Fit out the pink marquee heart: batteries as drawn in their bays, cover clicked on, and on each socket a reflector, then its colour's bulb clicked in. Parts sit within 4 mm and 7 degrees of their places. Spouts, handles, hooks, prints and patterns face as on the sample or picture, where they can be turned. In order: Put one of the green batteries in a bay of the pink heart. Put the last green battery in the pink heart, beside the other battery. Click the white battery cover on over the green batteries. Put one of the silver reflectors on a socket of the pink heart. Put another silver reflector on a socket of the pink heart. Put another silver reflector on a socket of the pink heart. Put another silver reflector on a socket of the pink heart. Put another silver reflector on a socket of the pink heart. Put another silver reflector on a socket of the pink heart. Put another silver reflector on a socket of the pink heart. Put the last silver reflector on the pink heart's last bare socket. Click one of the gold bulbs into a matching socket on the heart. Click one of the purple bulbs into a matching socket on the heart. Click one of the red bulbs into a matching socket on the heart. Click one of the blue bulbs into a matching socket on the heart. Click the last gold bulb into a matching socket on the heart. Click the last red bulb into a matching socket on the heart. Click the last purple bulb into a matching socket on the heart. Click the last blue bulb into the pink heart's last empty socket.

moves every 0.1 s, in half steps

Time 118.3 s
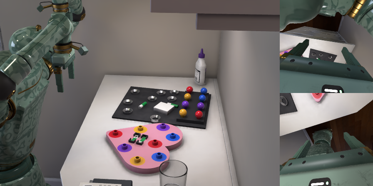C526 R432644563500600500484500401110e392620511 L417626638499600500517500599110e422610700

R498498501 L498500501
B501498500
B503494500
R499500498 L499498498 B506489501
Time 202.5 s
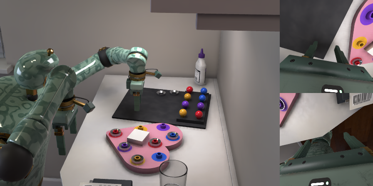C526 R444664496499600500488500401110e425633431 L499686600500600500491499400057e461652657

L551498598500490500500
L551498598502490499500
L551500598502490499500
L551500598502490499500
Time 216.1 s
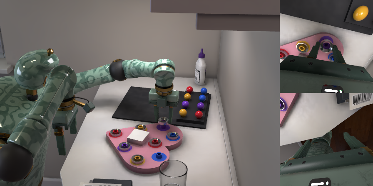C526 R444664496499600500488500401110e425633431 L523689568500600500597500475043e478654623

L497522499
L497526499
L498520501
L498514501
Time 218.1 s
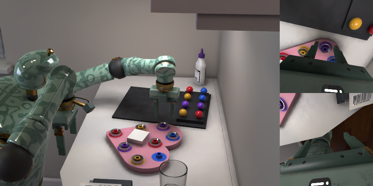C526 R444664496499600500488500401110e425633431 L524687574500600500597500475051e477653627

L521486610
L522496612
L522498612500500500500
L521498613500500500506
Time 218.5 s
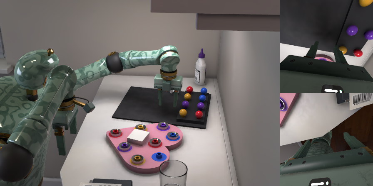C526 R444664496499600500488500401110e425633431 L530686600500600499597500475055e472652639

L521500613
L522498612
L522498612
L522498612
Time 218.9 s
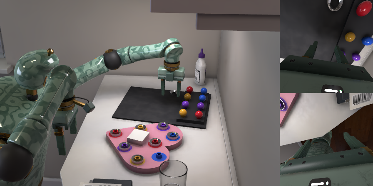C526 R444664496499600500488500401110e425633431 L535686624500600499597500475057e468651646

L522498612
L521500610
L522502605
L519508588
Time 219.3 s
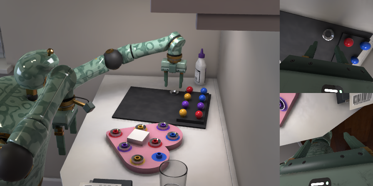C526 R444664496499600500488500401110e425633431 L540686647500600499597500475057e469650644

L510522553
L505528526
L501518509
hold
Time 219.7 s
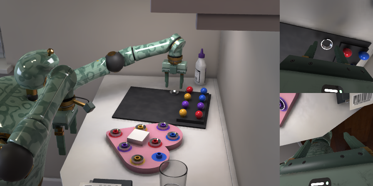C526 R444664496499600500488500401110e425633431 L541691652500600499597500475057e471652643

L501498497500500500500
hold
hold
hold
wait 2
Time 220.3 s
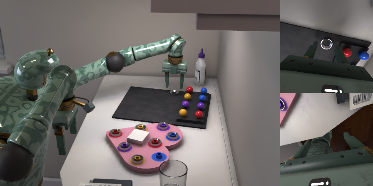C526 R444664496499600500488500401110e425633431 L541691652500600499597500475057e471653642

hold
L497500499
hold
hold
hold
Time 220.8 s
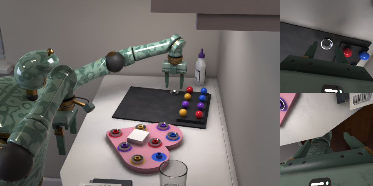C526 R444664496499600500488500401110e425633431 L541691652500600499597500475057e471653643

L501516494
L502534492501500502500
L501536494
L501522497
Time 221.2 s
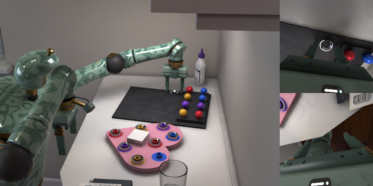C526 R444664496499600500488500401110e425633431 L542697651499600500597501475057e471655644

L497508499
L497502499
hold
L500498500500500500484
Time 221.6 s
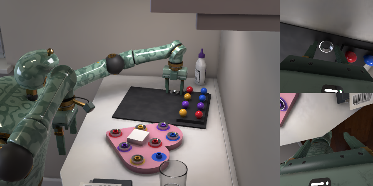C526 R444664496499600500488500401110e425633431 L541698651499600500597500475057e470656645

hold
hold
hold
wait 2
L498482501
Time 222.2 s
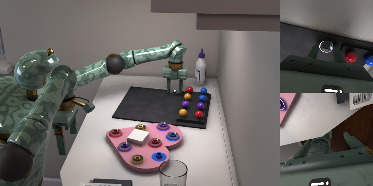C526 R444664496499600500488500401110e425633431 L542698651499600500597501475044e470656645

L497462495
L494442473
L489436445
L486448419
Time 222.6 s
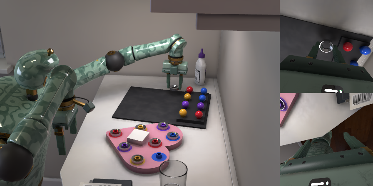C526 R444664496499600500488500401110e425633431 L541688645500600500597500475044e470651642

L482468402
L480484396500500500500e496502505
L479492394
L480498392
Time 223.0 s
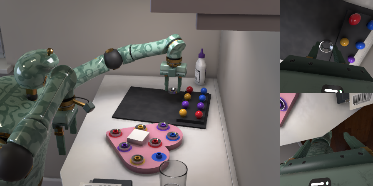C526 R444664496499600500488500401110e425632431 L537683624500600501597500475044e469649643

L479500390
L480500392
L481498393499500498500
L481498393
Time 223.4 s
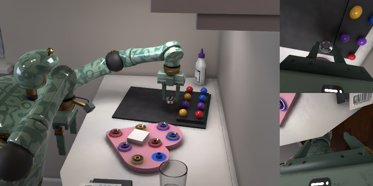C526 R444664496499600500488500401110e425632431 L533683604499600500597501475044e472650637

L481498393
L481498393
L480498392
L480500392
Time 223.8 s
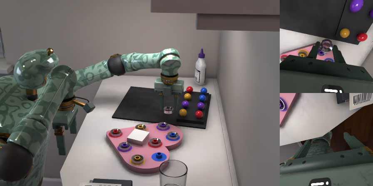C526 R444664496499600500488500401110e425632431 L528683579500600500597500475044e476650625

L481500393
L481498393
L481496393
L481496393
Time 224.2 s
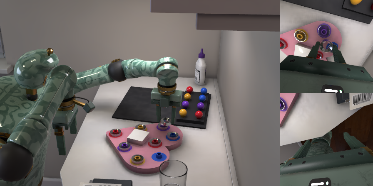C526 R444664496499600500488500401110e425632431 L524683556499600500597501475044e478649608

L481498393499500498500
L479498394
L479498394
L483498404
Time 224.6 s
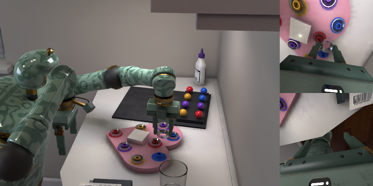C526 R444664496499600500488500401110e425632431 L519683534499600500597501475044e475648587

L486500416
L488506434
L492520458
L497528481
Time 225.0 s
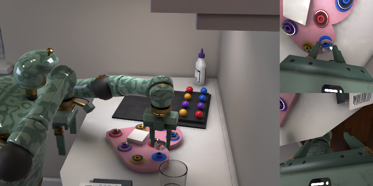C526 R443664496499600500488500401110e425632431 L516686519499600500597501475044e466649568

L502518496
hold
L498498501
hold
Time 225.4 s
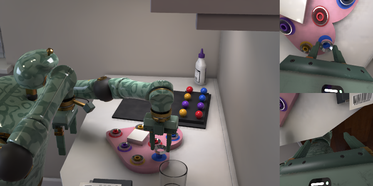C526 R443664496499600500488500401110e425632431 L516688519499600500597501475044e467651569

hold
L497500499501500497500
L493504500
L494510502
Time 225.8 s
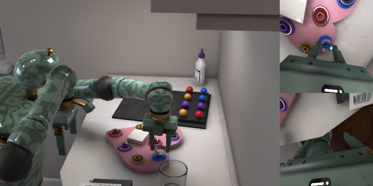C526 R444664496499600500488500401110e425632431 L516689519501600500597500475044e469651571

L497514502
L497522499
L498526501
L498522501
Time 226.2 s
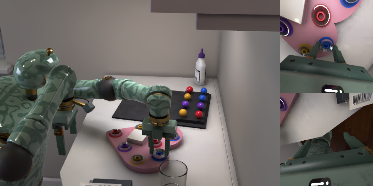C526 R443664496499600500488500401110e425632431 L516693519500600500597500475044e471654574

L498514501
L498506501
hold
hold
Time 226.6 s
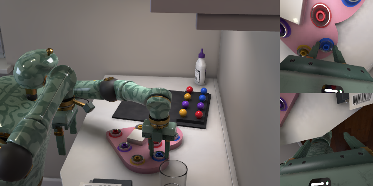C526 R444664496499600500488500401110e425632431 L516694519500600500597500476044e472655575

L500502500500500500508
hold
L498502501
hold
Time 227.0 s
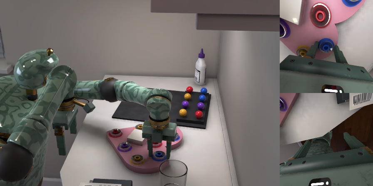C526 R444664496499600500488500401110e425633431 L516695519500600500597500476052e472655576

L498494501
L500480500
L498460501
L497434514
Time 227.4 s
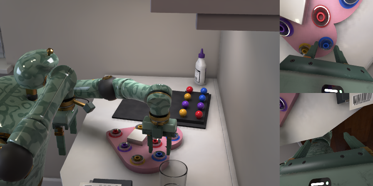C526 R444664496499600500488500401110e425632431 L516690519500600500597500475052e471653574

L499414532
L503414556
L504426576e514464565
L506444594e524474592
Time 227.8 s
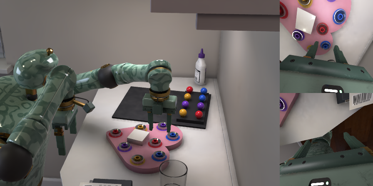C526 R444664496499600500488500401110e425632431 L517673532501600500597499475052e471643581

L506458601
L505472607501498502500
Re500498500 L504478609501498502493e504478602
L505486611501500502500
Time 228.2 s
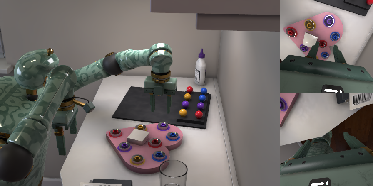C526 R444664496499600500488500401110e425633431 L519667554501600500597499476045e474639603

L507492610
L506498608
L506504601
L503518567
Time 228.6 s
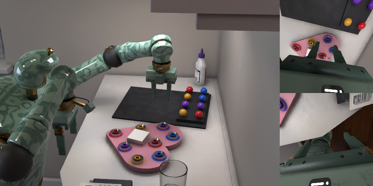C526 R444664496499600500488500401110e425633431 L521667576501600500597499476045e472638622

L501530531
L500524507501500502500
L499508503
hold
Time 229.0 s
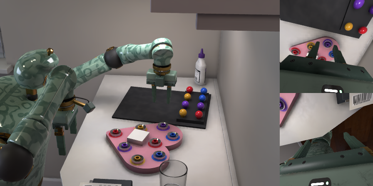C526 R444664496499600500488500401110e425633431 L521671578500600500597500476045e473641627

hold
B500501499
B500506491
B499516476
